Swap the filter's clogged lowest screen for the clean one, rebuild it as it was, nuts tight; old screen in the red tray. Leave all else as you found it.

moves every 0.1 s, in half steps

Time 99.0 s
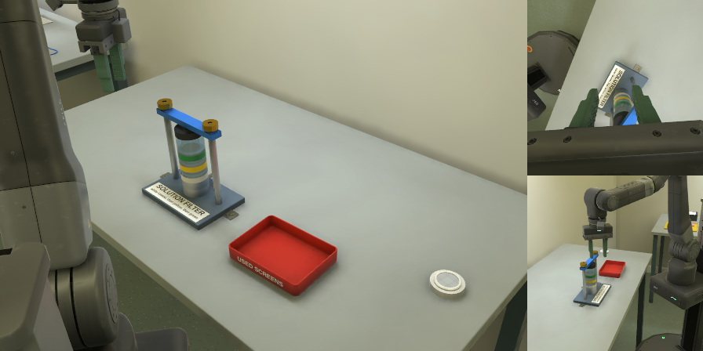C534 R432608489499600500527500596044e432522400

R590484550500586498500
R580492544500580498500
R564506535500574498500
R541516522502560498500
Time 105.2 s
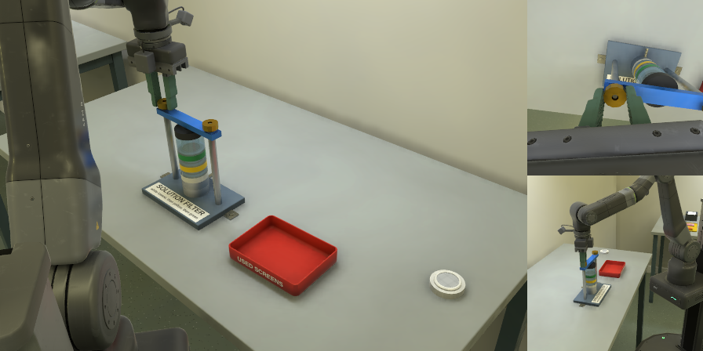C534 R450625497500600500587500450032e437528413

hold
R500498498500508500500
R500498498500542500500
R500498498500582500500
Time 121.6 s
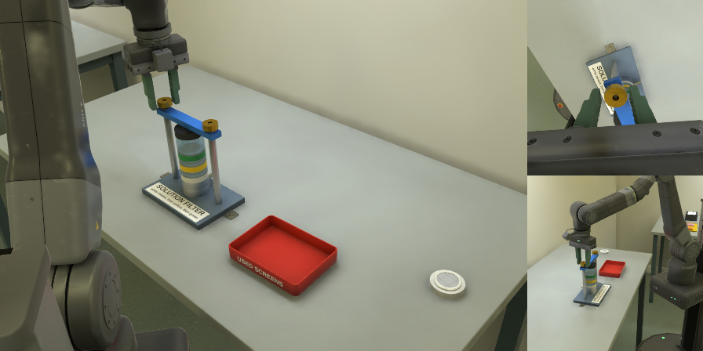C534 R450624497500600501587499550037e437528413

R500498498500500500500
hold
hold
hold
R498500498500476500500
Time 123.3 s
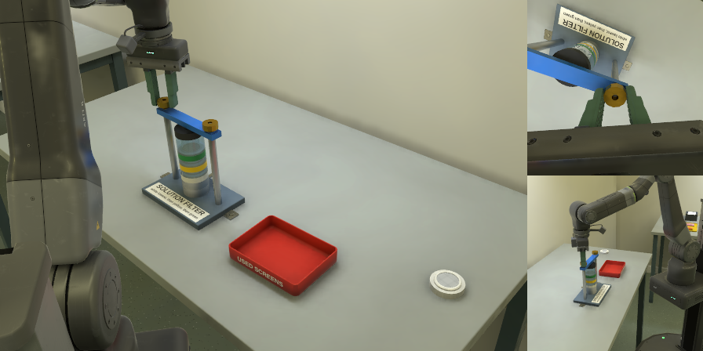C534 R450624497500600500402500521028e437528413

R498498496500380500500
R498498496500380500500
R498498496500378500500
R498498496500378500500
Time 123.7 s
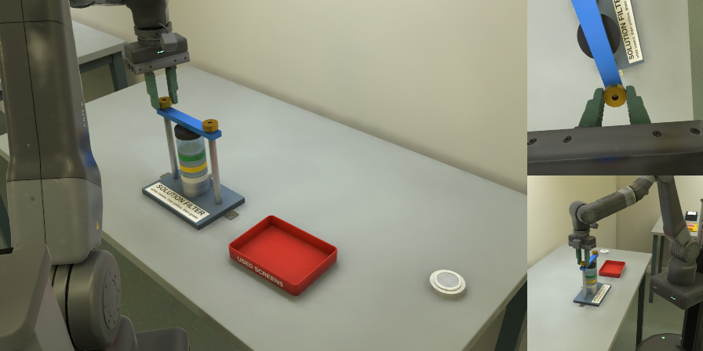C534 R450624497500600500423500437028e437528413

R500498496500378500500
R500498496500380500500
R500498496500380500500
R500498498500378500500
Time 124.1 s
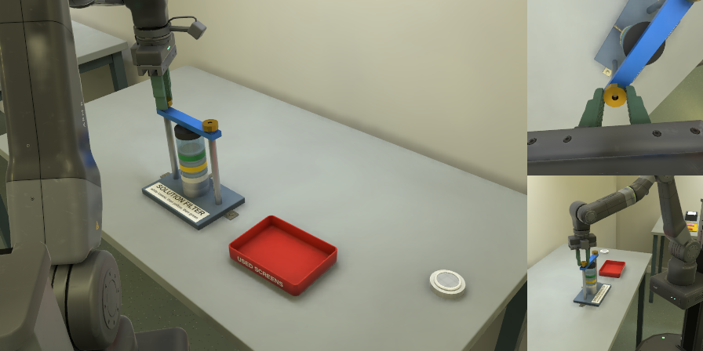C534 R450624497500600500501500400028e437528413

R500498498500378500500
R500498498500384500500
R500498498500390500500
R500498498500418500510
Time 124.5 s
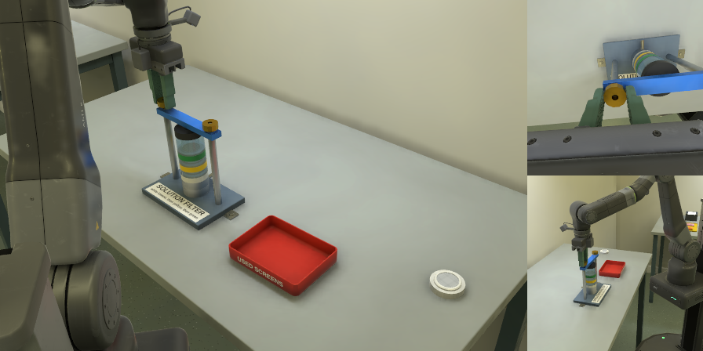C534 R450624497501600500576499436028e437528413

R500498498500460500509
hold
hold
R500500496500524500500
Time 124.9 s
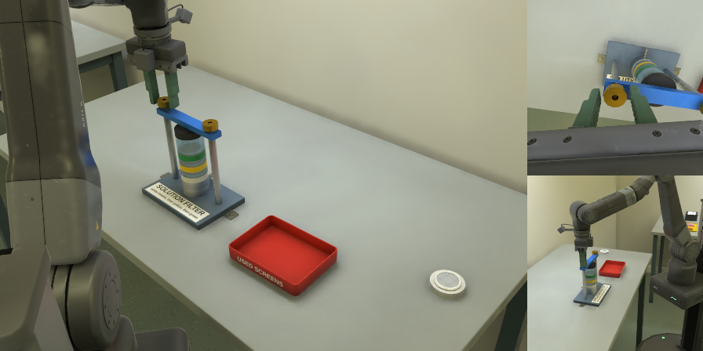C534 R450624497501600500587499450037e437528413

R498500496500564500500
R498498498500596500500
R500498498500612500500
R500498498500618500500
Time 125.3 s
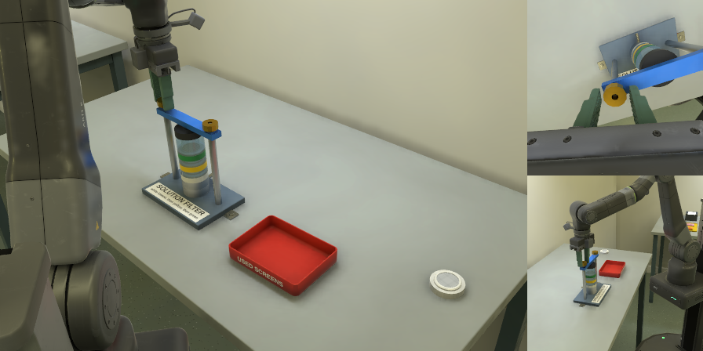C534 R450624496500600499541499409037e437528413

R500500498500620500500
R500500498500620500500
R500498498500622500500
R500498498500622500500
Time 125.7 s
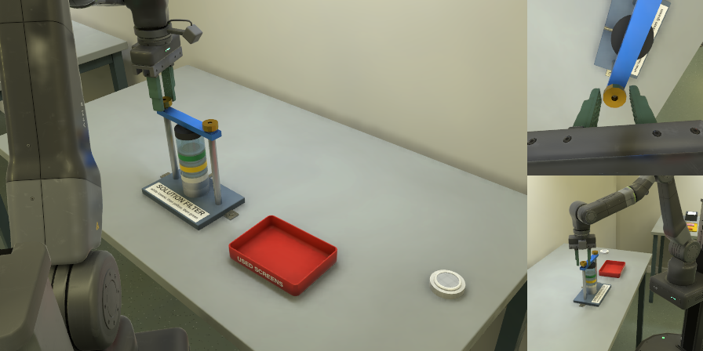C534 R450624496500600499455499411037e437528413

R498498498500620500500
R498498498500620500500
R500498498500620500500
R500500498500620500500
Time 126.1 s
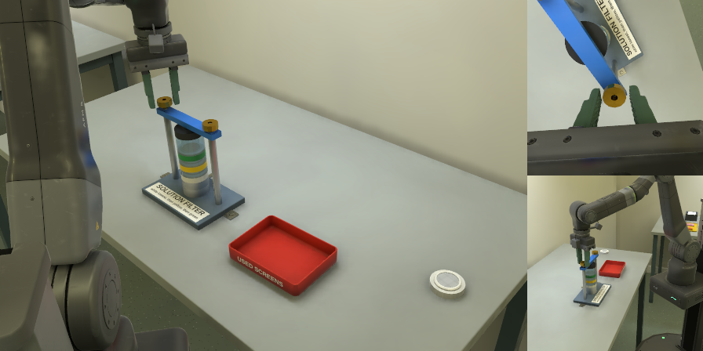C534 R450624497500600500402499480037e437528413

R500500498500620500500
R500498498500622500500
R500498498500622500500
R500498498500620500500
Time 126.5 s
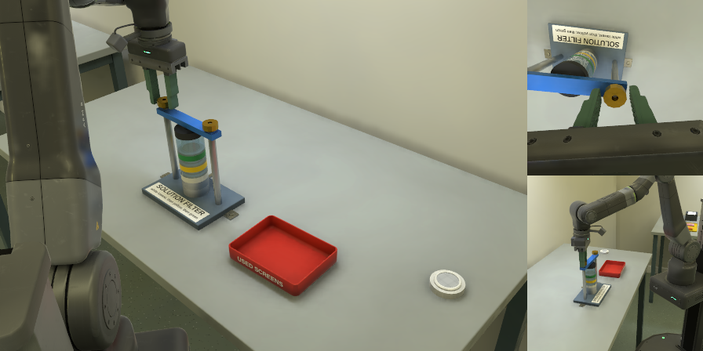C534 R450624497500600500423500564037e437528413

R500498498500620500500
R500498498500620500500
R500498498500620500500
R498498498500620500500
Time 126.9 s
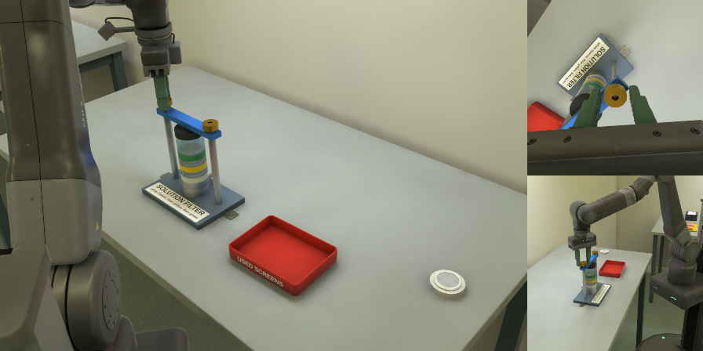C534 R450624497500600500501500600037e437528413

R498500498500622500500
R500500498500618500500
R500498498500610500500
R500498498500580500500
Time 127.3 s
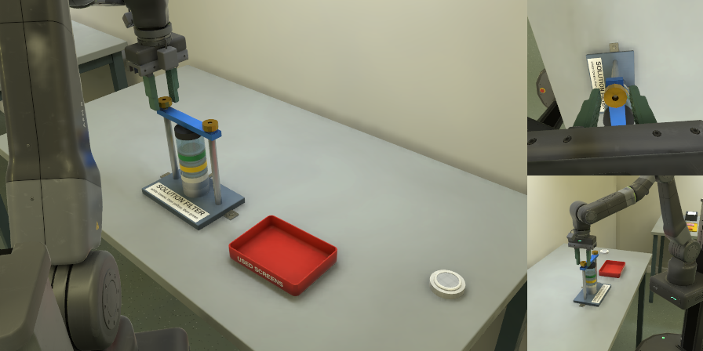C534 R450624497500600500577500564037e437528413

R500498498500538500500
hold
hold
R500500498502500500463
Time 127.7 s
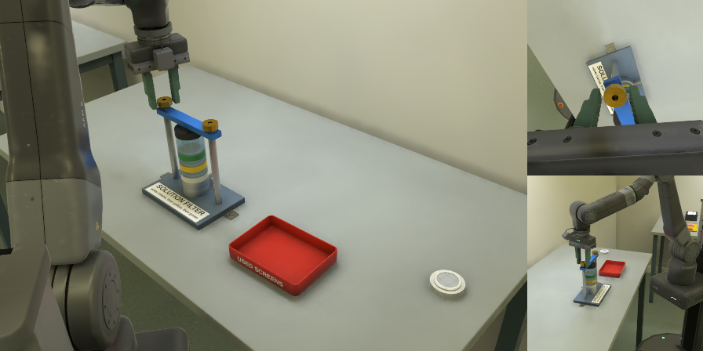C534 R450624497500600500587500550037e437528413

hold
hold
hold
R498498498500494500500
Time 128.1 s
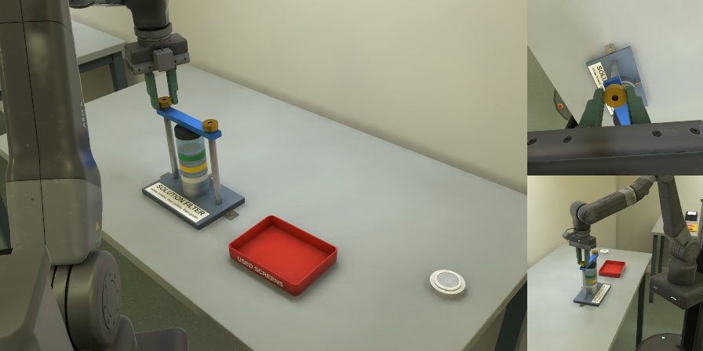C534 R450624497500600501586500550028e437527413

R498498498500460498500
R498498498500424500500
R498498498500402500500
R498498498500392500500
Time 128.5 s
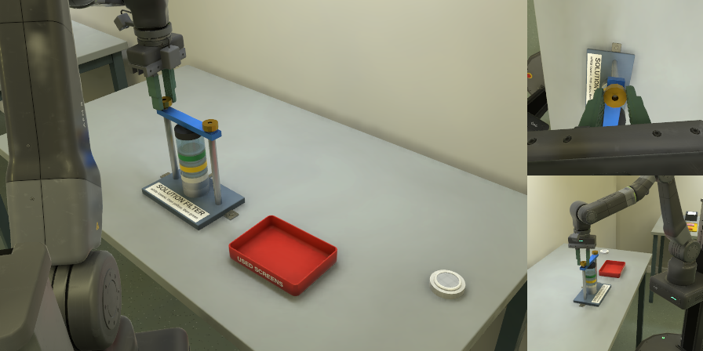C534 R450624497500600500545500589028e437528413

R498498498500388500500
R498498498500388500500
R498498498500388500500
R498498498500388500500
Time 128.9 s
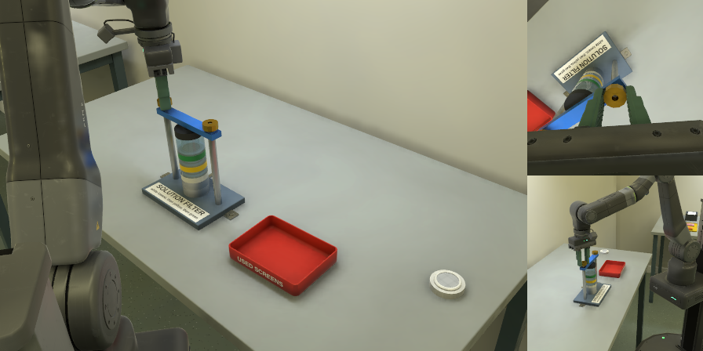C534 R450624497500600500465500594028e437528413

R498498498500390500500
R498498498500390500500
R498498498500388500500
R498498498500388500500
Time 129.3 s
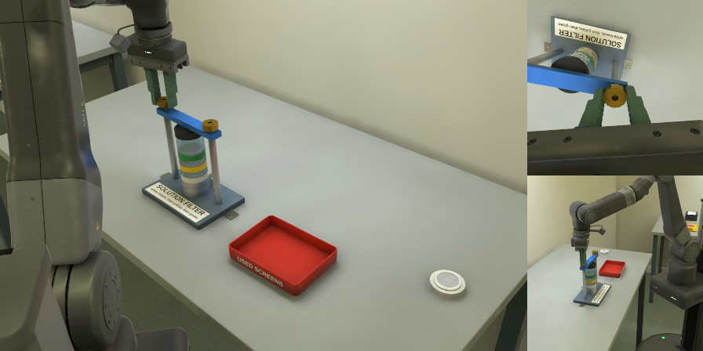C534 R450624497500600500407500538028e437528413

R498498498500388500500
R498498498500388500500
R498498498500388500500
R498496498500388500500
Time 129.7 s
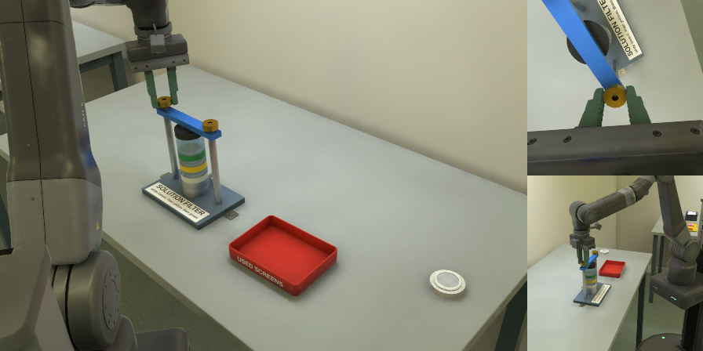C534 R450624497500600499410500457028e437528413

R498496498500388500500
R498496498500388500500
R498496498500388500500
R498496498500388500500
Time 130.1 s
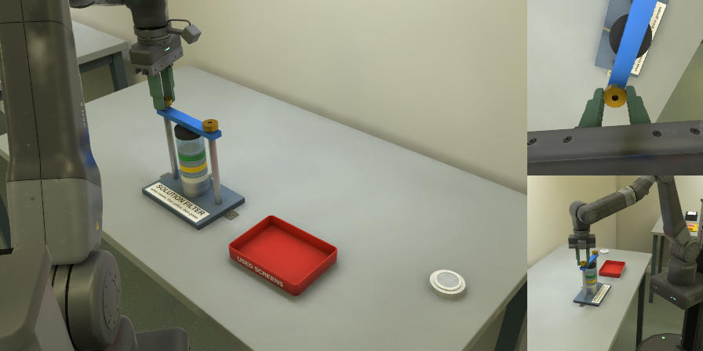C534 R450624497500600499471500404028e437528413

R498496498500388500500
R498496498500390500500
R498496498500394500500
R500496496500408500500
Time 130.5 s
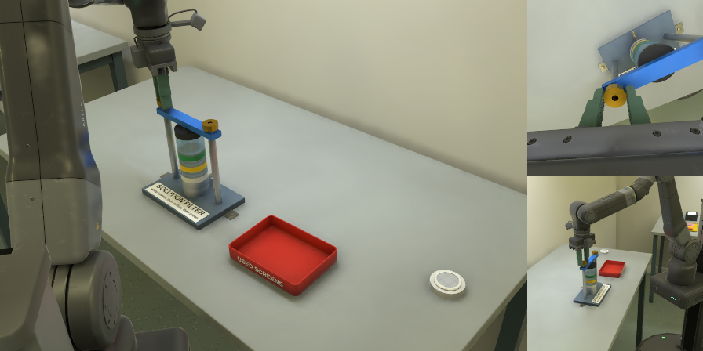C534 R450623497501600500548499412028e437528413

R500494498500444500500
R500492498500480500500
hold
hold
hold
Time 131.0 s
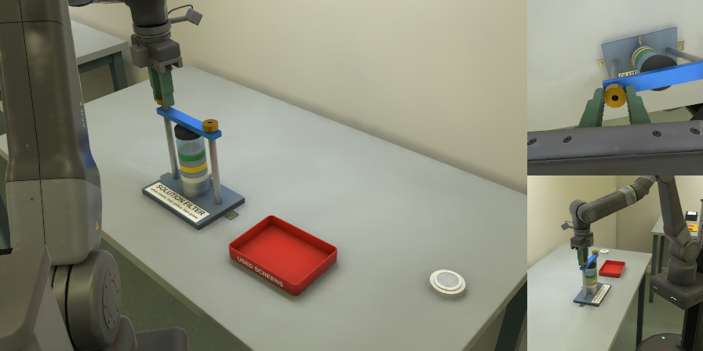C534 R450622497501600500561499421028e437527412

R500484498500516500500
R500474502500534500500
R503480520500552500500
R506494540500564500500
